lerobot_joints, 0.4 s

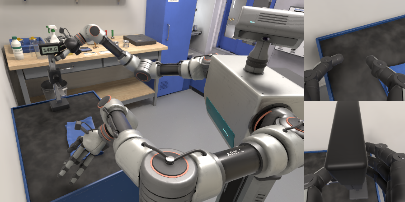R joints 65 33 -15 72 59 -74 72, 836 -434 1248, 79 38 -49, 44 -90 1, 30, tips 0 -26 145, 23 23 147, 0 22 147, -23 22 147. L joints 94 23 -98 99 -142 76 -2, 683 66 1074, 80 2 -60, 2 -100 0, 37, tips 0 28 145, 23 -103 129, 0 -26 146, -23 -103 129. Torso joints 767. Base. Camera 510 616 1624, -15 -85 -51, -99 14 7
{"right_j1.pos": 65.1, "right_j2.pos": 33.1, "right_j3.pos": -15.4, "right_j4.pos": 71.6, "right_j5.pos": 58.9, "right_j6.pos": -73.6, "right_j7.pos": 71.6, "right_grip.pos": 23, "right_thumb_x.pos": 0.0, "right_thumb_y.pos": -25.5, "right_thumb_z.pos": 145.2, "right_index_x.pos": 23.0, "right_index_y.pos": 22.6, "right_index_z.pos": 146.7, "right_middle_x.pos": 0.0, "right_middle_y.pos": 21.8, "right_middle_z.pos": 146.9, "right_ring_x.pos": -23.0, "right_ring_y.pos": 22.4, "right_ring_z.pos": 146.8, "left_j1.pos": 93.6, "left_j2.pos": 22.7, "left_j3.pos": -97.7, "left_j4.pos": 99.2, "left_j5.pos": -141.7, "left_j6.pos": 75.8, "left_j7.pos": -1.8, "left_grip.pos": 29, "left_thumb_x.pos": 0.0, "left_thumb_y.pos": 28.4, "left_thumb_z.pos": 145.1, "left_index_x.pos": 23.0, "left_index_y.pos": -102.6, "left_index_z.pos": 129.3, "left_middle_x.pos": 0.0, "left_middle_y.pos": -26.4, "left_middle_z.pos": 146.3, "left_ring_x.pos": -23.0, "left_ring_y.pos": -102.7, "left_ring_z.pos": 129.1, "t1.pos": 766.9, "forward.pos": 0.0, "left.pos": 0.0, "turn_left.pos": 0.0}

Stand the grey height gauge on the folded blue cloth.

{"right_j1.pos": 65.0, "right_j2.pos": 33.2, "right_j3.pos": -15.3, "right_j4.pos": 71.8, "right_j5.pos": 58.9, "right_j6.pos": -73.6, "right_j7.pos": 71.8, "right_grip.pos": 10, "right_thumb_x.pos": 0.0, "right_thumb_y.pos": -16.3, "right_thumb_z.pos": 145.2, "right_index_x.pos": 23.0, "right_index_y.pos": 14.8, "right_index_z.pos": 146.7, "right_middle_x.pos": 0.0, "right_middle_y.pos": 12.3, "right_middle_z.pos": 146.9, "right_ring_x.pos": -23.0, "right_ring_y.pos": 12.8, "right_ring_z.pos": 146.9, "left_j1.pos": 93.6, "left_j2.pos": 22.8, "left_j3.pos": -97.7, "left_j4.pos": 99.3, "left_j5.pos": -141.7, "left_j6.pos": 75.8, "left_j7.pos": -1.8, "left_grip.pos": 29, "left_thumb_x.pos": 0.0, "left_thumb_y.pos": 28.1, "left_thumb_z.pos": 145.0, "left_index_x.pos": 23.0, "left_index_y.pos": -102.5, "left_index_z.pos": 129.4, "left_middle_x.pos": 0.0, "left_middle_y.pos": -26.4, "left_middle_z.pos": 146.3, "left_ring_x.pos": -23.0, "left_ring_y.pos": -102.8, "left_ring_z.pos": 129.3, "t1.pos": 766.9, "forward.pos": -0.1, "left.pos": 0.0, "turn_left.pos": 0.0}
